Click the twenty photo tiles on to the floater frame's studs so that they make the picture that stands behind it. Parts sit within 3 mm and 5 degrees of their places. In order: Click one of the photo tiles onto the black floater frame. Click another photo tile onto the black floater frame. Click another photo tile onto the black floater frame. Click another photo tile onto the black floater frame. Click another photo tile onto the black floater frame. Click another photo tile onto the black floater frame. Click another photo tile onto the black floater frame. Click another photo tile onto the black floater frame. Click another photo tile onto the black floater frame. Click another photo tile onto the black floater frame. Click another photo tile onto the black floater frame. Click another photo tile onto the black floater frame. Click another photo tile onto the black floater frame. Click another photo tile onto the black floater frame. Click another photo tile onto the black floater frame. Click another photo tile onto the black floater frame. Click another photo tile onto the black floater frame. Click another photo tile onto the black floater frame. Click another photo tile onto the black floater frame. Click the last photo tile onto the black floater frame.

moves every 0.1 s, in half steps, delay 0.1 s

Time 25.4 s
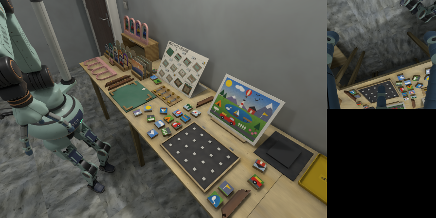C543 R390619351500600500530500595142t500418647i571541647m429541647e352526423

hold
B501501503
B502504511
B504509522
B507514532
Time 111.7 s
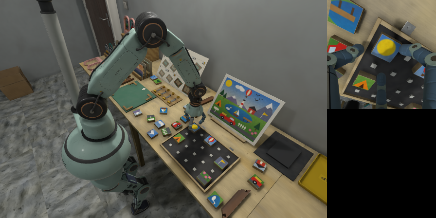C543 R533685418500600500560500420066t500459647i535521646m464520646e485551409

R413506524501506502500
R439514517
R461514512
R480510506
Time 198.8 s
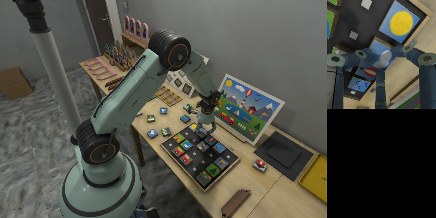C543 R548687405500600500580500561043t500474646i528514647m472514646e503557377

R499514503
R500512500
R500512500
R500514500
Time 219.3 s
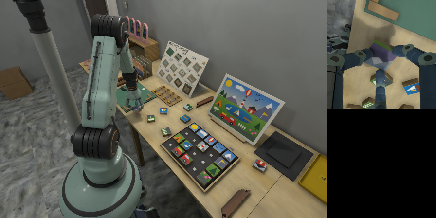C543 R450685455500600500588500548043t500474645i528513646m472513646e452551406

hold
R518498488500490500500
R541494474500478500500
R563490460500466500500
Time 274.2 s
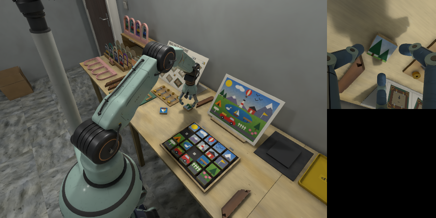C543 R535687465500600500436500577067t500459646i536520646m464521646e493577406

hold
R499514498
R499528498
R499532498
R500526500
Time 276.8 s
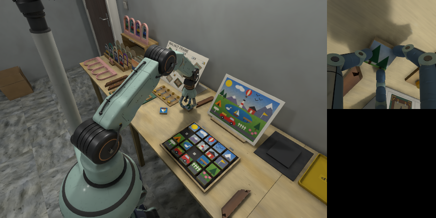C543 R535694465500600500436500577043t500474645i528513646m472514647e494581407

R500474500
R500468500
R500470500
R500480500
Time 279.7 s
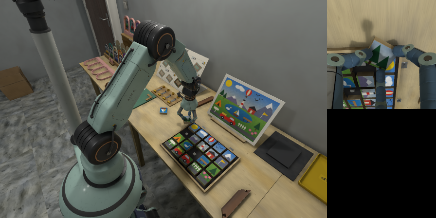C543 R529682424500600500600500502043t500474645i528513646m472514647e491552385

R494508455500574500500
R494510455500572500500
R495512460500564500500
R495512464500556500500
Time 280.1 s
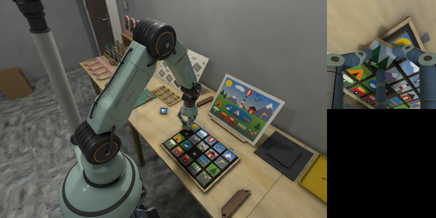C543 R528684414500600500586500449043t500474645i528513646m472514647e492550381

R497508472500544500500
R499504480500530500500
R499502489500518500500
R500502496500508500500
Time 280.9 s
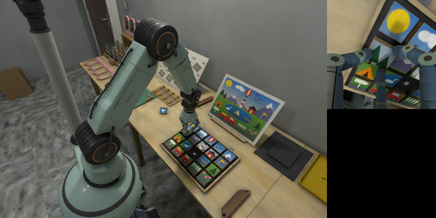C543 R527687407500600500561500420043t500474645i528513646m472514647e493549379

R499518498
R501518497500502500500
R501514497
R500512500
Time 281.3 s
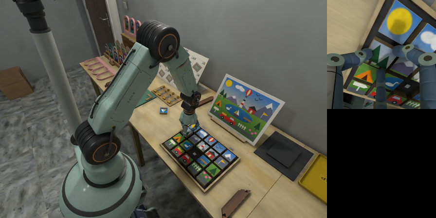C543 R527690407500600500560500420043t500474645i528513646m472514647e494551380

R500512500
R500514500
R500518500
R500522500
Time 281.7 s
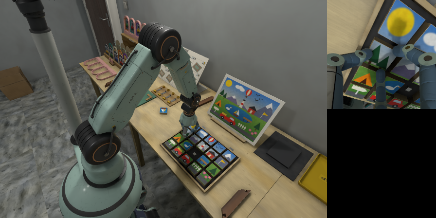C543 R527692407500600500560500420043t500474645i528513646m472514646e496553381

R500526500
R500526500
R500524500
R500514500
R500504500
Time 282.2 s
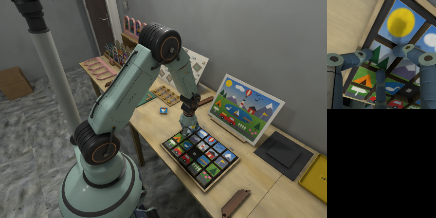C543 R527692407500600500560500420043t500474644i528513646m472514646e496553381

R500498500
R500494500
hold
hold
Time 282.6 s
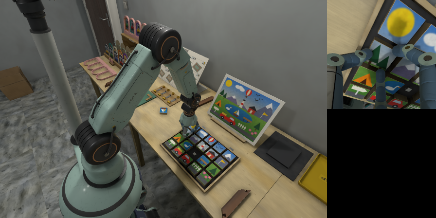C543 R527692407500600500560500420043t500474645i528513646m472514647e496553381

hold
R500496500t500503499i489497496m510496496
Rt500496500i496501498m503500498
Rt500488502i504506500m495505500
Rt500484502i508508500m493507500
Ri509507501m492507501
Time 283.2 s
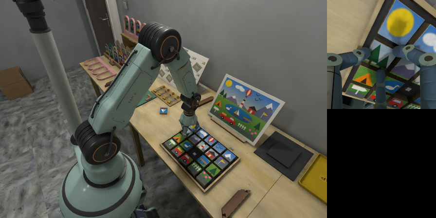C543 R527691407500600500560500420050t500467646i529516646m471516646e495553381

Ri505504500m495504500
Ri502501500
hold
R500498500m498501500
R500494500
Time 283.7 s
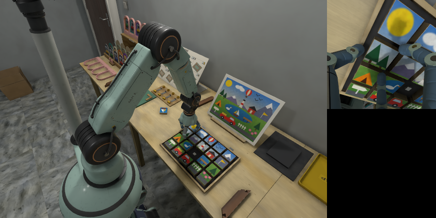C543 R527691407500600500560500420066t500459647i535520646m465520646e495552381

R500486500
R500476500m500500501
R490472515500506500500
R470476541500516500500m501500500
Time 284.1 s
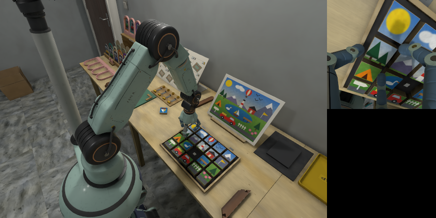C543 R527687407500600500559500420066t500459647i536520646m464521647e494550379

R454480567500528500500
R441484586501536502500
R435488596501540502500
R433494596501540502500
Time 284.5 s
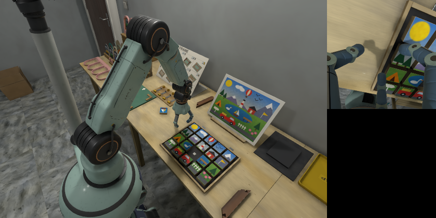C543 R516683423500600500540500408066t500459647i536520646m465521647e487548384

R435500596500540500500
R433504596500542500500
R438510587501538502500
R446514578503534501500
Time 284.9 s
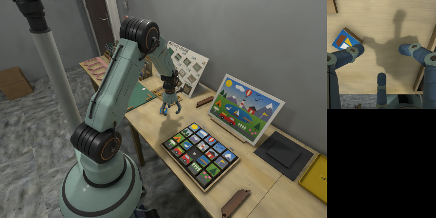C543 R502683444501600499511499401066t500459647i536520646m465521647e479552395

R459514563503528501500
R470512545501520502500
R479510529501512502500
R490506515
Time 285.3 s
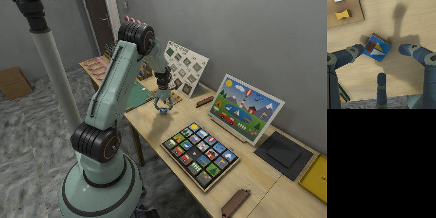C543 R494686456500600499492499400066t500459647i536520646m465521647e475557403

R496502505502502499500
R498500501
hold
hold
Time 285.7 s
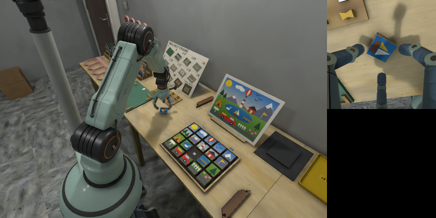C543 R493687458500600500490500400066t500459647i536520646m465521647e474558405

R502516499
R502530499
R503532501
R501526502
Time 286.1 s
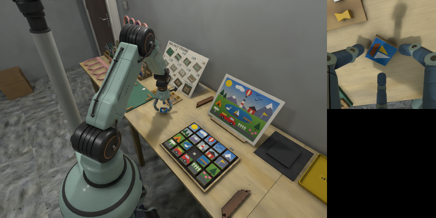C543 R493691458500600500490500400066t500459647i536520646m465521647e475560406

R499520498
R499512498
hold
hold
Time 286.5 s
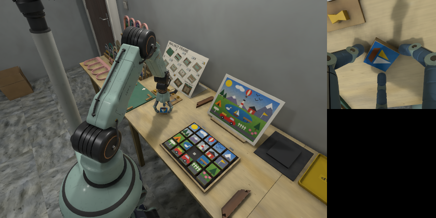C543 R493694458500600500490500400066t500459647i536520646m465521647e476563408

Rt500506500i495497500m505497500
Rt500512500i490494500m510494500
Rt500512500i490494500m510494500
Rt500502500i499500500m501499500
Rt500504499i494497498m506496498
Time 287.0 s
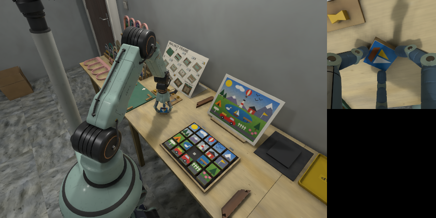C543 R493694458500600500490500400049t500469647i529516647m472517647e476563408

Rt500506498i490495497m510494497
Rt500508498i489494497m511494497
Rt500507498i488494497m512494497
Ri487494496m513494496
R501500502t500506498
hold
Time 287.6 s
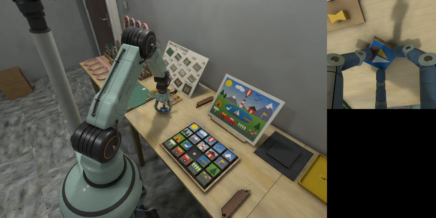C543 R493694458500600500490500400044t500473646i528514646m472514647e476563408

R500498500i487495496
R500496500
R500490500
R500482500
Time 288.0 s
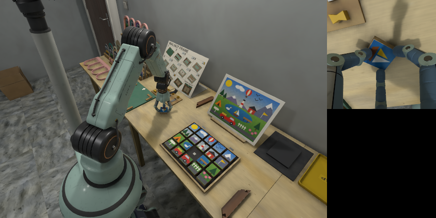C543 R494694458500600500490500400044t500473646i528514647m472514647e476563408

R500472500
R500468500
R500472500498500501500
R500480500
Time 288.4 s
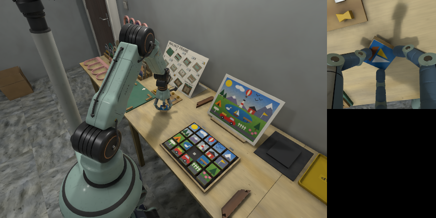C543 R494689458500600500490500400044t500473646i528514647m472514647e475559405

R500488500
R500494500
hold
hold
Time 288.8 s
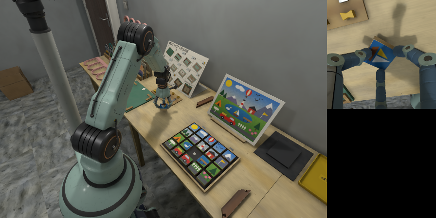C543 R493686458500600500490500400044t500473646i528514647m472514647e474558404

hold
R508498485500488500500
R516494467500474500500
R526490447500460500500
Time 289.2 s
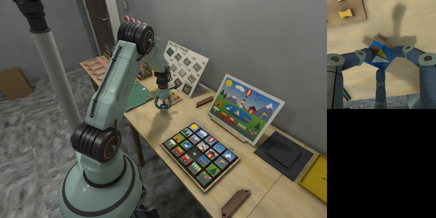C543 R495685455500600500497500400044t500473646i528514647m472514647e474557403

R534490432500448500500
R540488422500436500500
R544490413500428500500
R546492408499426498500
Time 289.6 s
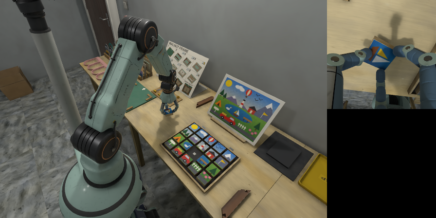C543 R502683440500600500538500407044t500473646i528514647m472514647e478551396

R546496408499426498500
R546498408499426498500
R547498409497426499500
R547500409497426499500
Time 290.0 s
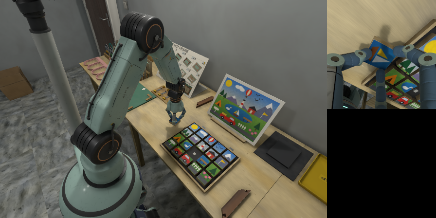C543 R512682420500600501581500441044t500473646i528514647m472514647e483546385

R544502409498426501500
R544502409499424498500
R547504409499424498500
R545508410497426499500
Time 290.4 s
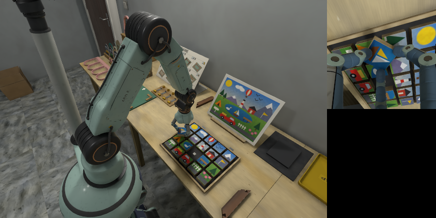C543 R521682400500600501600500493044t500473646i528514647m472514647e488544375

R544512413497428499500
R540514418497434499500
R535514429499444498500
R526510447499456498500
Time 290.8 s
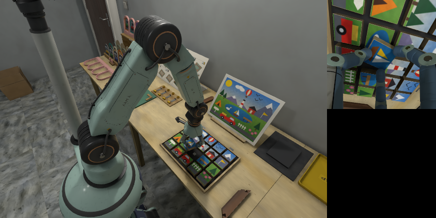C543 R530685382500600500591500542044t500473646i528514647m472514647e494544367

R519508463498468501500
R511504478498482501500
R506502490499492498500
R501500497499496498500
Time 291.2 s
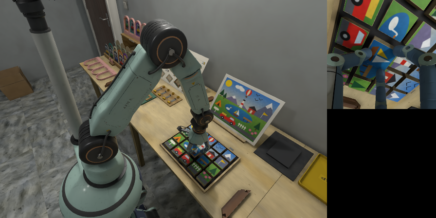C543 R534686374500600500580500560044t500473646i528514647m472514647e498546362

hold
hold
hold
R501510502
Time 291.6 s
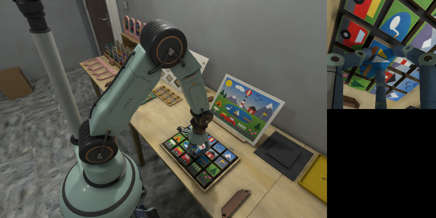C543 R534686374500600500579500561044t500473646i528514647m472514647e498546362

R499518503500502500500
R499518503
R501514502
R500512500
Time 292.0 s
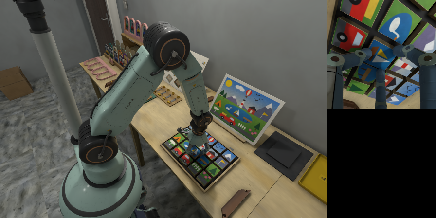C543 R534690375500600500580500560044t500473646i528514647m472514647e500548363

R500512500
R500516500
R500518500
R500522500
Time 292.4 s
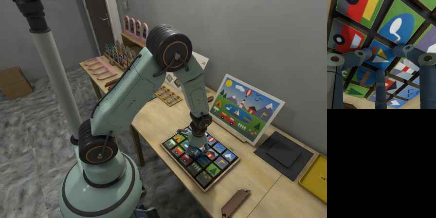C543 R534692375500600500580500560044t500473645i528514646m472514647e502550364

R500526500
R500526500
hold
R500516500
R500506500
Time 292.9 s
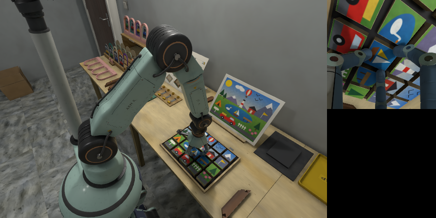C543 R534692375500600500580500560044t500473645i528514646m472514646e502550364

R500500500
R501496502
R501496502
hold
R500496500
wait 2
